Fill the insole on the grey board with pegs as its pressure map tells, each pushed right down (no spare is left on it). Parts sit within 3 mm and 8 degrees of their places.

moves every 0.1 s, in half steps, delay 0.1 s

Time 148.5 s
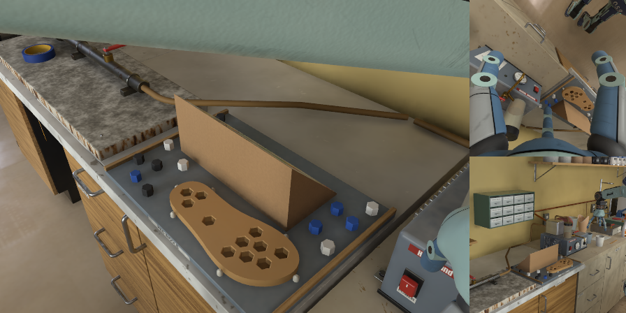C538 R538570281500600500417500556142t500418647i571541647m429541647e459493247

hold
B500501500
B502504500
B504508500
B506513500
B507517500
B509520500
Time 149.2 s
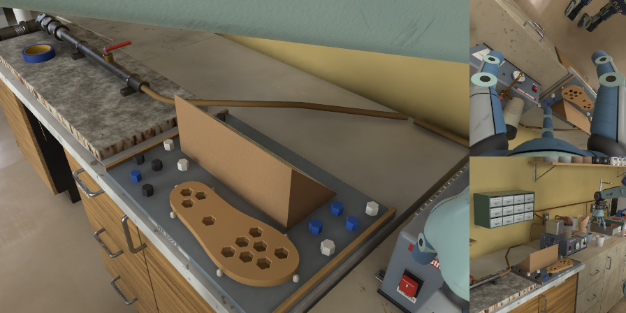C538 R536570284500600500417500556142t500418647i571541647m429541647e456493251

B510523499
B511526499
B513530500
B514532500
B515534500
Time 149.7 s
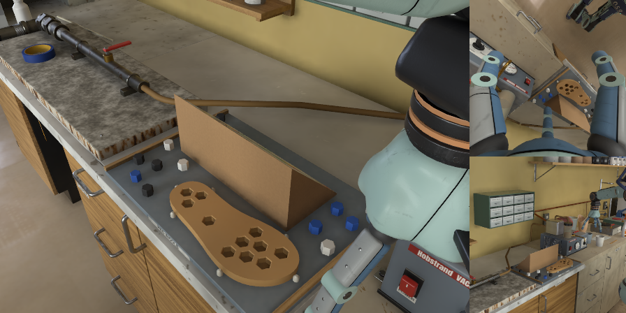C538 R527570297500600501417500556142t500418647i571541647m429541647e448493265

B515535500
B516536499
B517537499
B517538500
B516537500
